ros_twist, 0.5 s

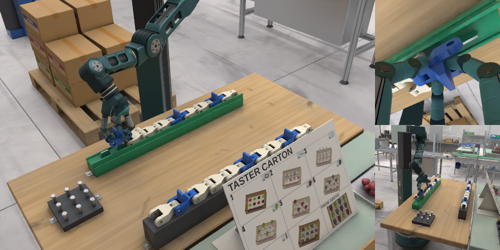R -136 -533 113, -3 -2 -100, -96 27 2, 27, tips 0 -22 152, 19 11 152, -19 11 152. Base. Camera 262 -1548 921, -12 80 -59, 99 13 -4

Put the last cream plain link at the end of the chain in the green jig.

twist: {linear: {x: -0.001, y: 0.004, z: -0.008}, angular: {x: 0.00, y: 0.00, z: 0.00}}
gripper: {position: 0.012}
thumb: {thumb_x: 0.000, thumb_y: 0.000, thumb_z: 0.000}
index: {index_x: 0.000, index_y: 0.000, index_z: 0.000}
middle: {middle_x: 0.000, middle_y: 0.000, middle_z: 0.000}
cmd_vel: {linear: {x: 0.000, y: 0.000}, angular: {z: 0.000}}
